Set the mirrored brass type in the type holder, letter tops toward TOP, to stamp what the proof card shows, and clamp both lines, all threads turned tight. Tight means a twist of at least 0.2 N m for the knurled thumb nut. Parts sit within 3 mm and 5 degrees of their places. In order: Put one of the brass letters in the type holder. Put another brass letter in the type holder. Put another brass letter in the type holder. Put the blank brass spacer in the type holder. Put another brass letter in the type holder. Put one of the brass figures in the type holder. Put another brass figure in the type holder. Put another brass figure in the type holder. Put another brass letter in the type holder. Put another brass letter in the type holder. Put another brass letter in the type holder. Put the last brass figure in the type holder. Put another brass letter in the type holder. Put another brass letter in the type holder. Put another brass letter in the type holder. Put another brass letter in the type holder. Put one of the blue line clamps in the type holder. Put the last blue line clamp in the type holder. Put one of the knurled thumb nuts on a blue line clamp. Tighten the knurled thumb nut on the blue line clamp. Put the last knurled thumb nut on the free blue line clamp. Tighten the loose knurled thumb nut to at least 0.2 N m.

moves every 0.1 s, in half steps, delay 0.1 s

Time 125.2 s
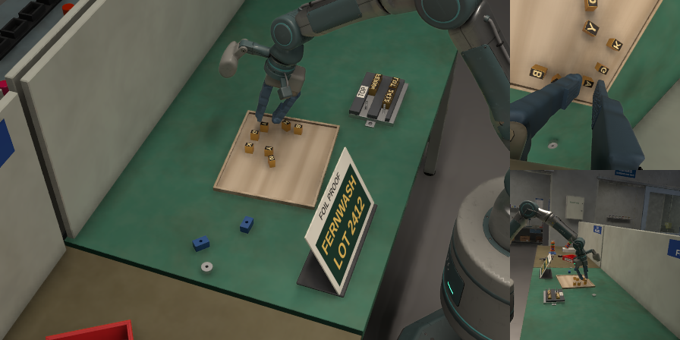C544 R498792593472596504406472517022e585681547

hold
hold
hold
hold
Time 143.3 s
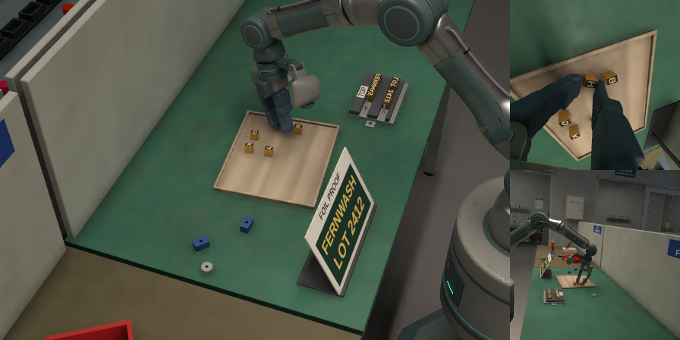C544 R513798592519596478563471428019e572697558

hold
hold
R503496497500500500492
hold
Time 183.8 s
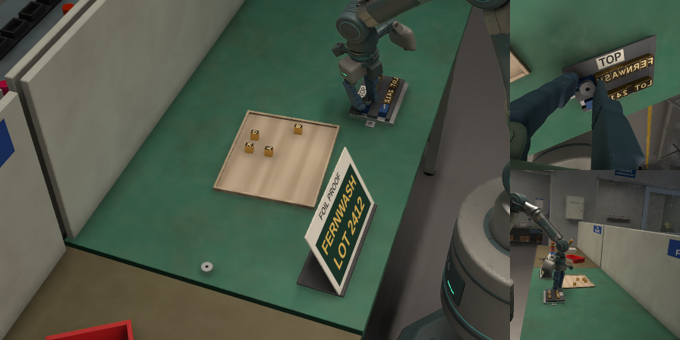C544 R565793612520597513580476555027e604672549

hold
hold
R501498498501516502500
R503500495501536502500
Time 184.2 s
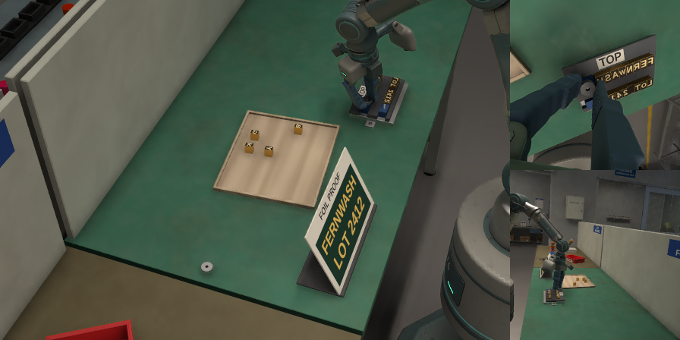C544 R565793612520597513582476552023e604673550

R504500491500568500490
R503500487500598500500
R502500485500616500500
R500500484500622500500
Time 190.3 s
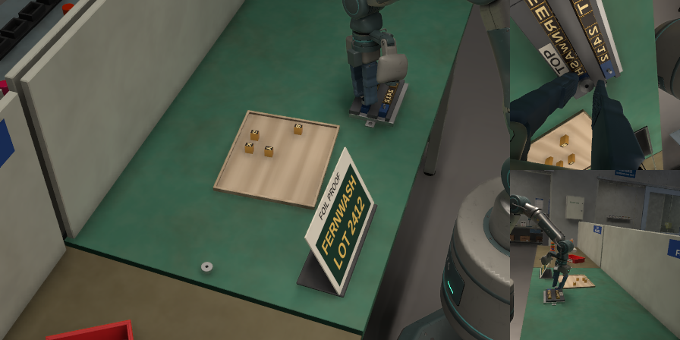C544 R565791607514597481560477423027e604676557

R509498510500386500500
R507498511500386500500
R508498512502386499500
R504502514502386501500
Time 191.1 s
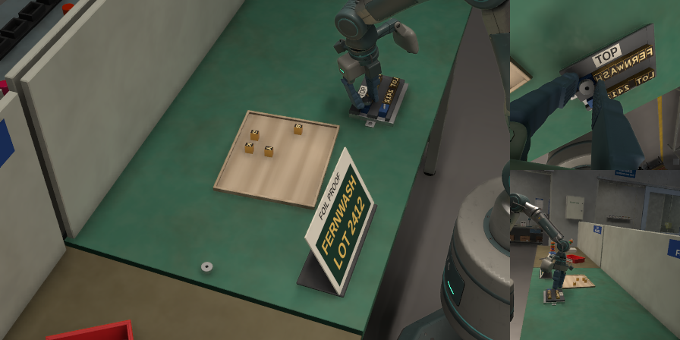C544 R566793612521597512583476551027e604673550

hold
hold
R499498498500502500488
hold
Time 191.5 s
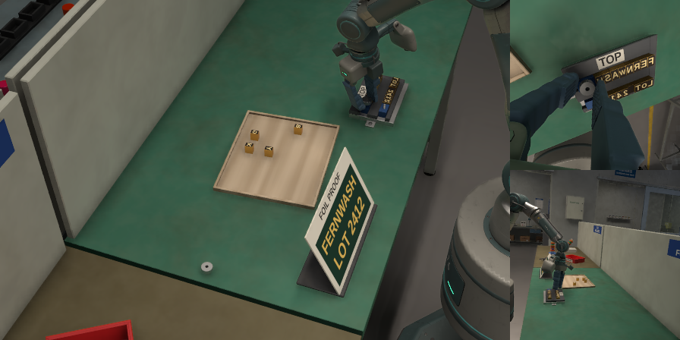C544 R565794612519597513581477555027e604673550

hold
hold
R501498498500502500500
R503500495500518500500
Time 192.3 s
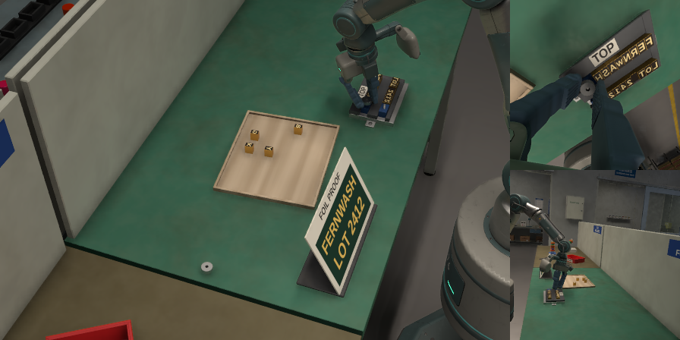C544 R566794610523597503597477511023e602675553

R498500484500624500500
R496500485500624500500
R492498486499624498500
R489498489499624498500
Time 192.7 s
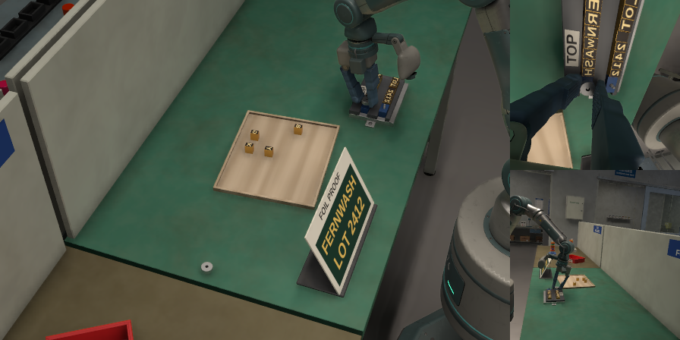C544 R565794607515597482562477425022e603677558

R487498491499624498500
R486498495500624500500
R485498498500624500500
R486498502500624500500
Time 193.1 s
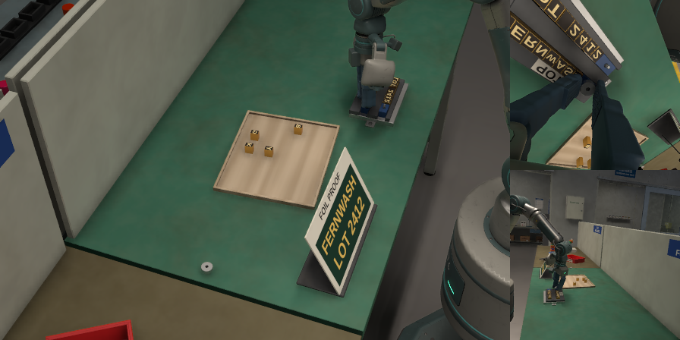C544 R562794606498597477492477403022e607676559

R486498504500624500500
R488498508500624500500
R490498509499622498500
R493498512499622498500
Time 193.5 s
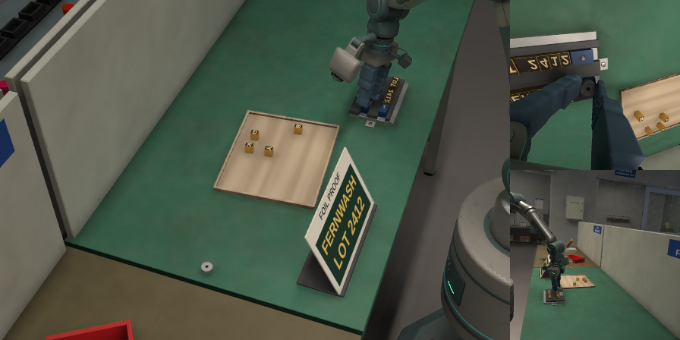C544 R560794608481597487420477445022e612672554

R495500512499622498500
R499500513502616499500
R501500512502610499500
R505500511502602499500
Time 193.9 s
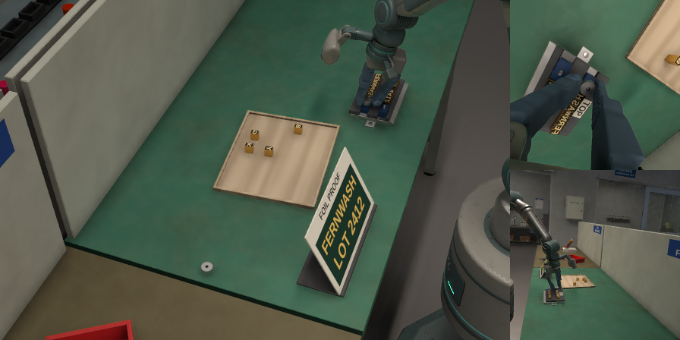C544 R559794611478597505406477524022e614669548

R506500509500596500500
R508500506499592498500
R508500506499590498500
R509500504500590500500
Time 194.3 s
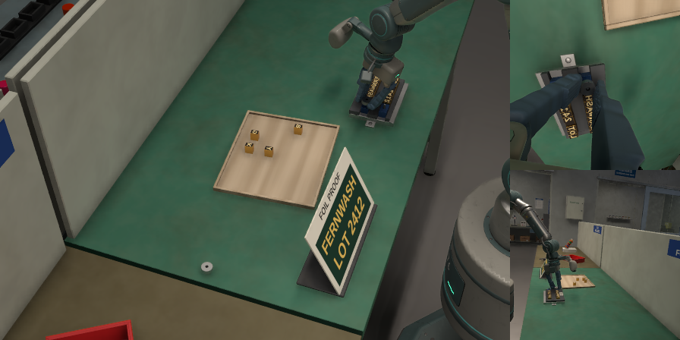C544 R561794612486597518441477578022e613668545

R511500503502592499500
R513500501501596498500
R513500501499598498500
R510500499500586500500
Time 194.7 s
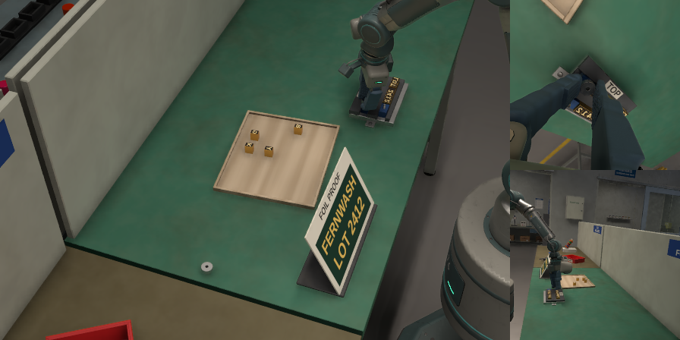C544 R563794613501597523504477597022e610669545

R508500498502564499500
R506500498502536499500
hold
R502500499500504500500
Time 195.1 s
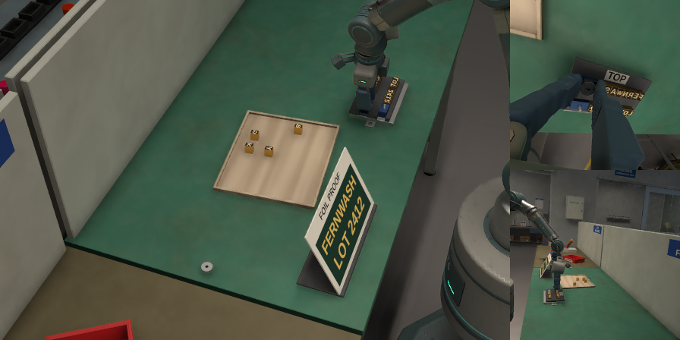C544 R564794613508597522533477592022e608670546

hold
hold
R502500499500498500510
R502500499500498500505
hold
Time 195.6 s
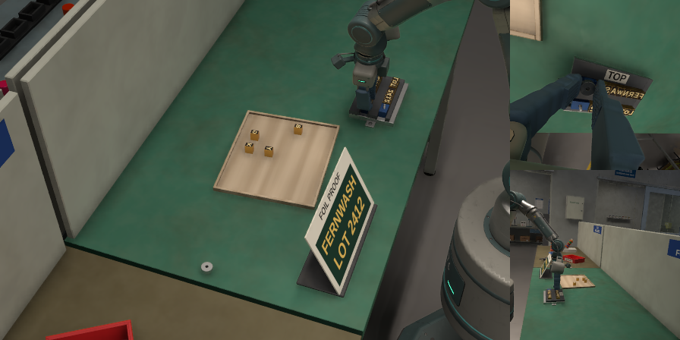C544 R564794613508597521534477591023e608670546

hold
hold
R501492498500486500500
R500488500500470500500
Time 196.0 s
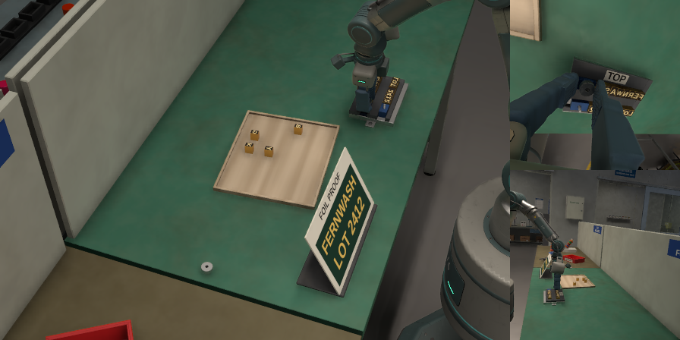C544 R563794613507597522530477592028e608670546

R496484501500440500500
R492486500500414500500
R489490499501400502500
R489494497501402502500
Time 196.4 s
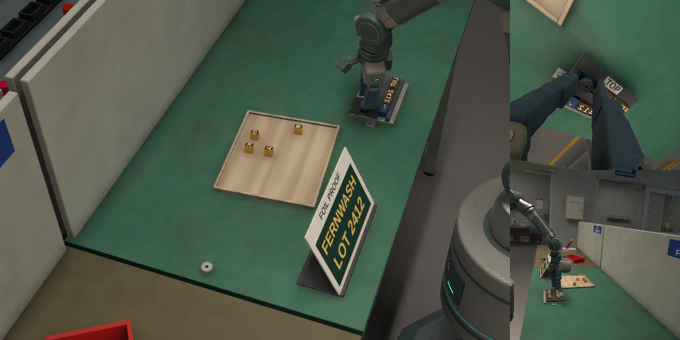C544 R562792613495597522478477595028e612668544

R490498494501404502500
R492496492499404502500
R493496489499404502500
R494496487501402502500
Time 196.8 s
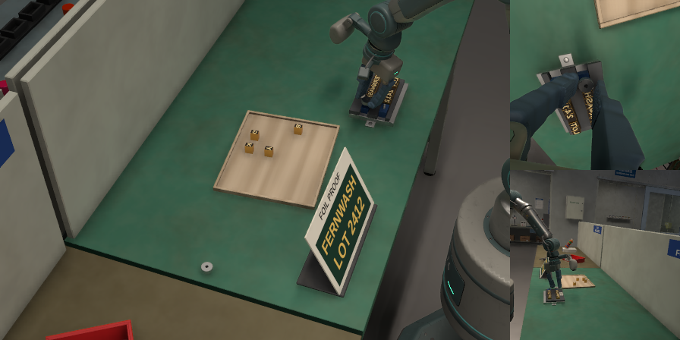C544 R560792612482597514423477559028e615668545

R494498487501400502500
R498498486499394502500
R500498485498390501500
R502496485501386502500
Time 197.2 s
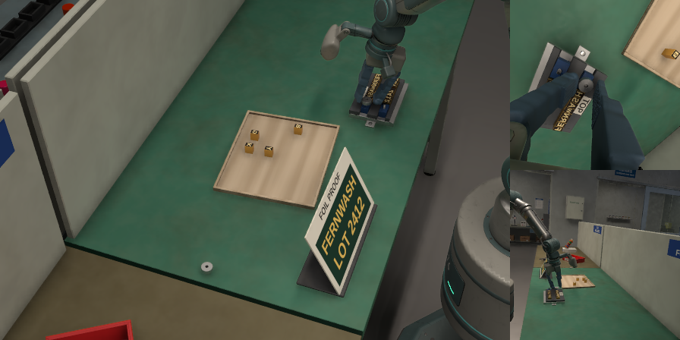C544 R559792610477597497403477491028e614669550

R506498484501386502500
R510498485499386502500
R511498487498386501500
R514498490500388500500
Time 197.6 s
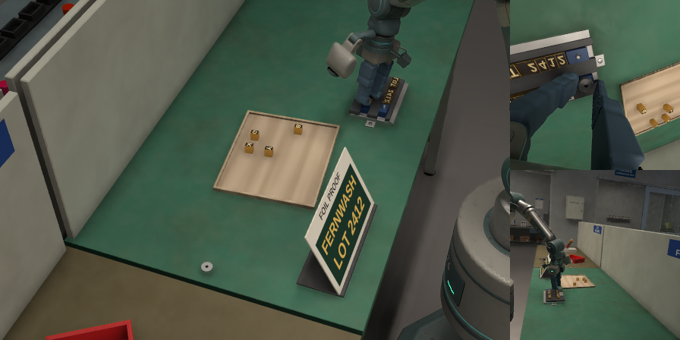C544 R560792607488597480449477417028e611673555

R514498492500388500500
R517498495500388500500
R516498498500388500500
R515500500500388500500
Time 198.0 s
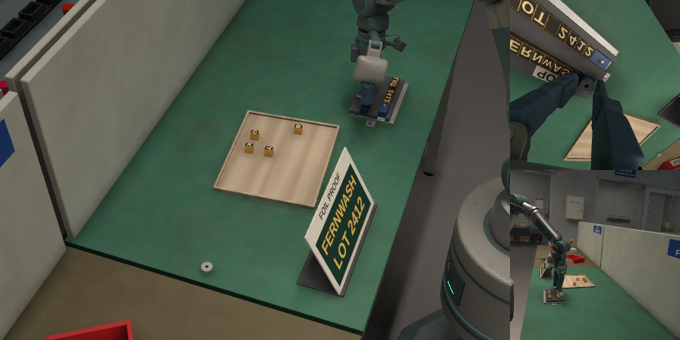C544 R563792606504597477515477404028e606675558

R515504502498388501500
R513508503498408501500
R507508504500438500500
R504504501502468499500
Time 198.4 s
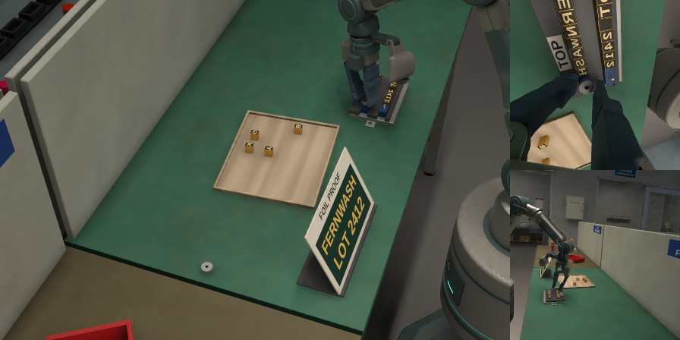C544 R565793607517597483571476433028e603677557

R502500499
R502498499500498500500
hold
hold
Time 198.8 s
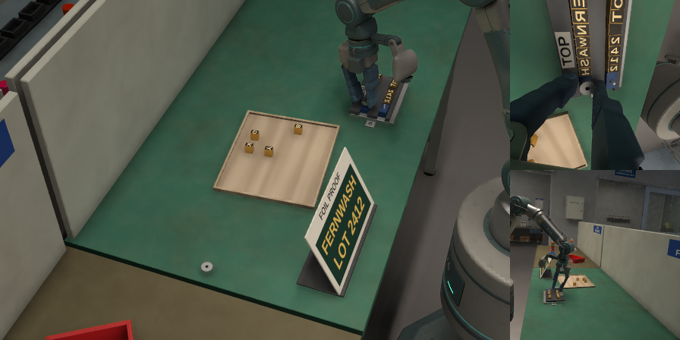C544 R565794608518597485574476437028e602677557

R501496498500502500488
hold
hold
hold
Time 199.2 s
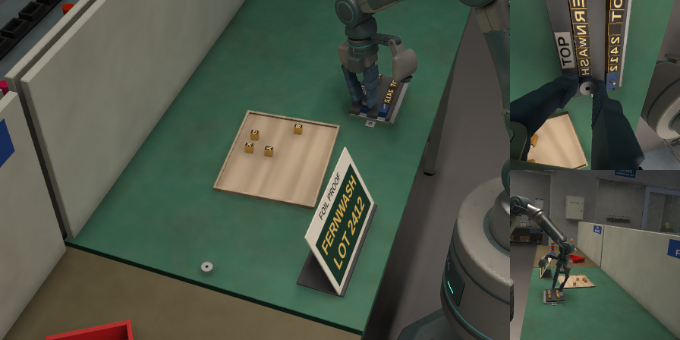C544 R565794608518597484574476437023e602677558

hold
R501498498501512502500
R499498496502530501500
R497498495502562499490
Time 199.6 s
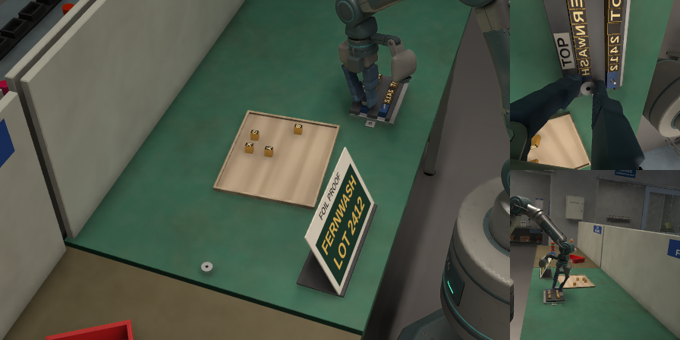C544 R565794607516597483567477430022e603677558

R492498494499590498500
R490498494500606500500
R489498497500612500500
R489498499500612500500
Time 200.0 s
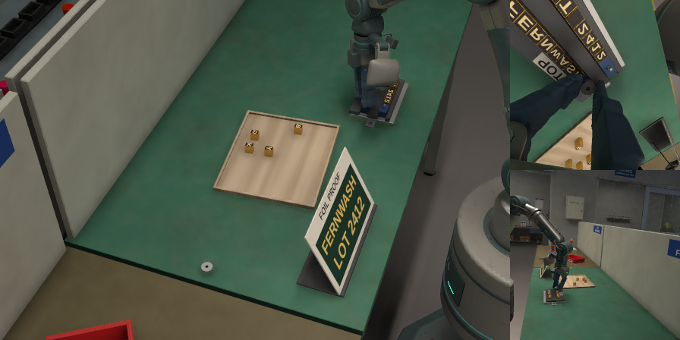C544 R563794607501597477505477403022e606676559

R488498501500612500500
R490498503499612498500
R491498505499612498500
R491498506499610498500
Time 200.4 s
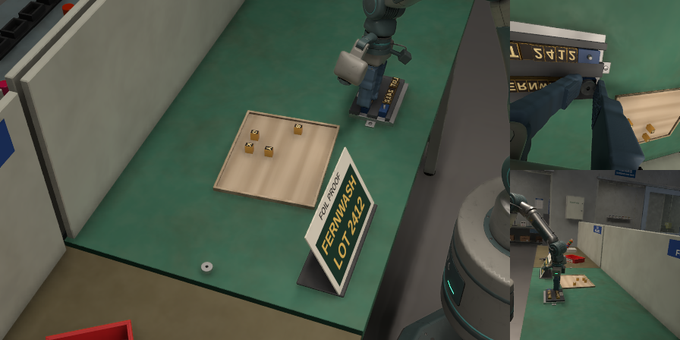C544 R560794607484597483433477429022e611673556

R494498508499610498500
R496498509499612498500
R499500511501612498500
R501500510501608498500
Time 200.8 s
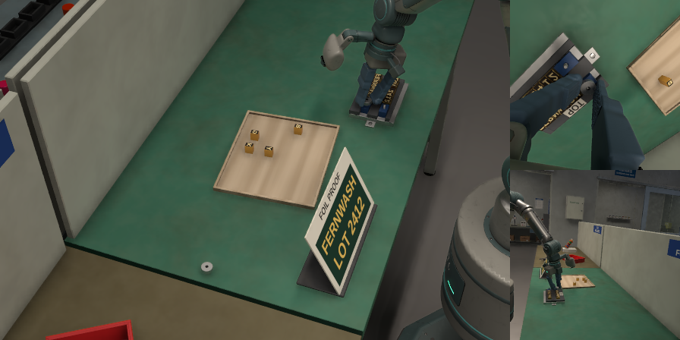C544 R559794610477597499403477499022e614670550

R503500510502604499500
R505500509500600500500
R506500507500596500500
R508500506500592500500
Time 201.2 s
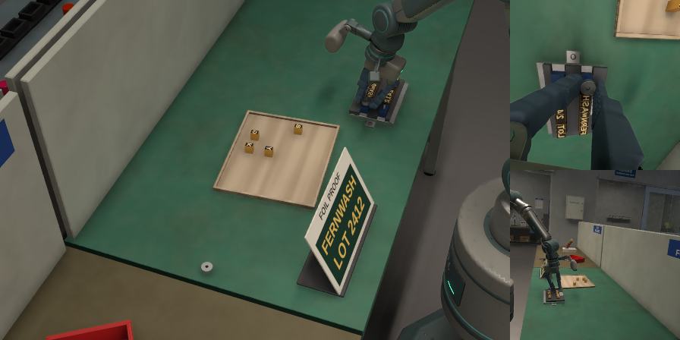C544 R560794612483597515427477564022e614668546

R509500504501592498500
R509500504501592498500
R511500501500596500500
R510500499500602500500
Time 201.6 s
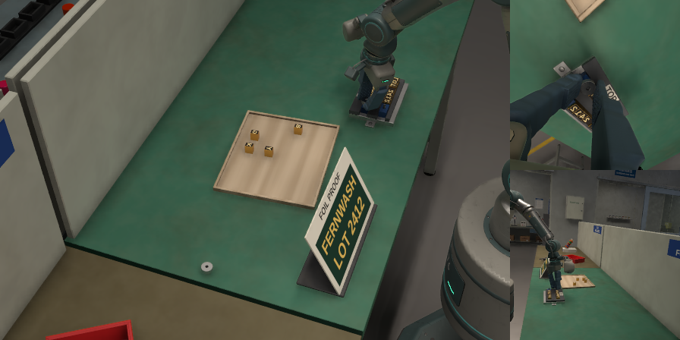C544 R562794613496597523483477596022e611669545

R510500499502590499500
R508500498501568498500
R504500499500540500500
R502500499500516500500
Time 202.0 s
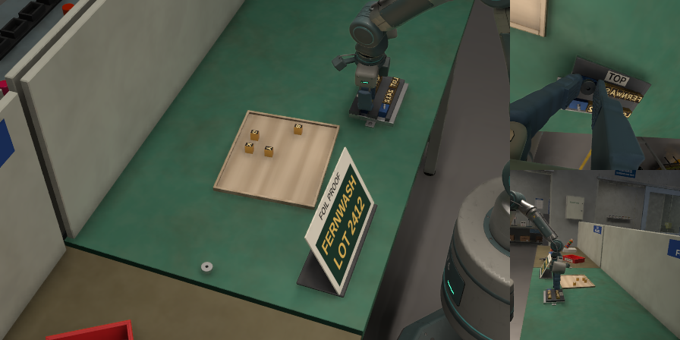C544 R564794613508597521533477591022e608670546

hold
hold
R500500500500500500510
R500500500500500500505
hold
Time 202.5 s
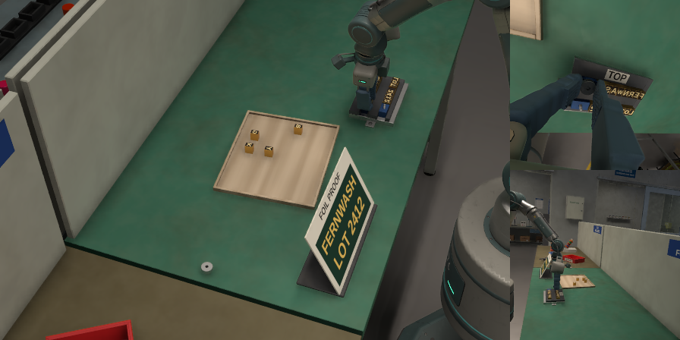C544 R564794613508597521534477591026e608670546

hold
R501496498502494499500
R500490500500482500500
R498486501500462500500
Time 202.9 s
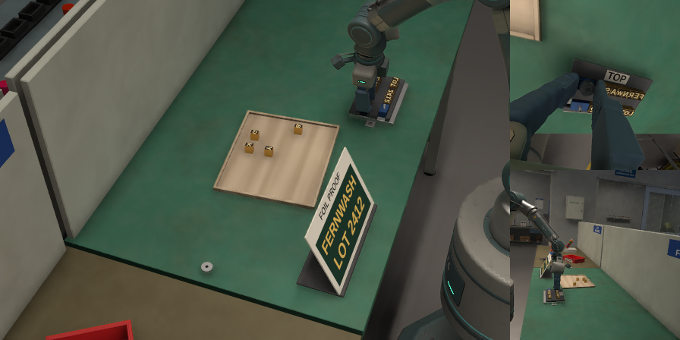C544 R564794613508597522531477592027e608670546

R494484502500430500500
R492488500500406500500
R489490499501400502500
R488494495499404502500
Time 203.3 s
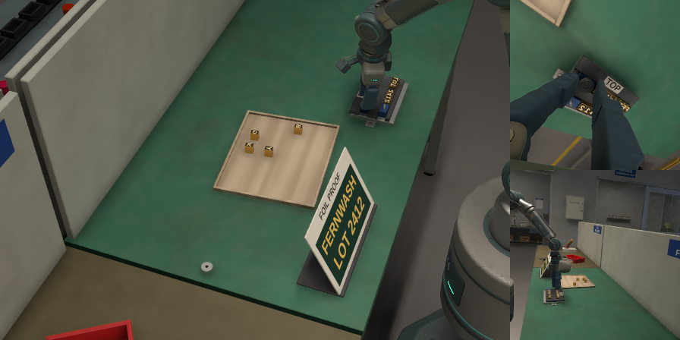C544 R561792613494597522472477593027e612668544

R490498492499406502500
R492498492501404502500
R493496489501404502500
R494496487499402502500
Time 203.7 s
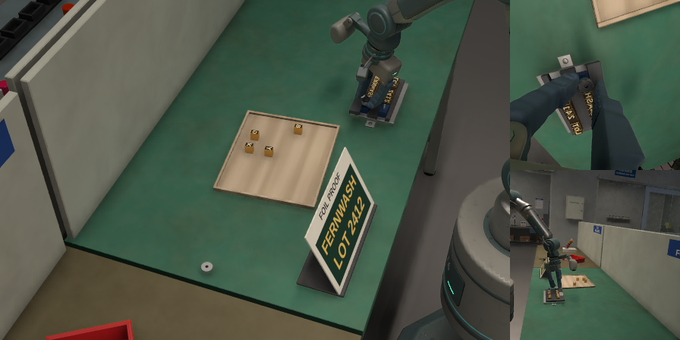C544 R559792612482597513420477555027e615668545

R497498488499400502500
R498498486501394502500
R500498484501392502500
R504502482499390502500
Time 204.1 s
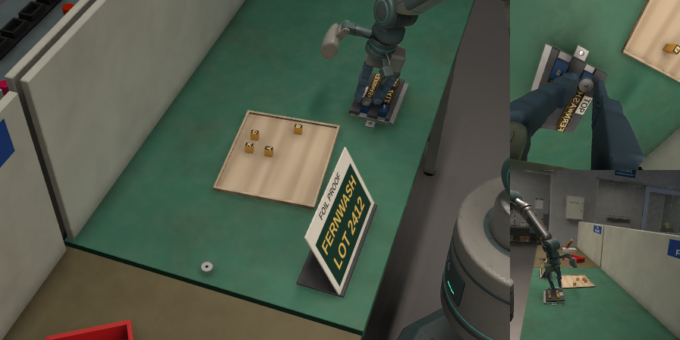C544 R559792610477597499403477496027e614670550

R505508486498402501500
R506508490500428500500
R504506491500456500473
R503500495500480500500
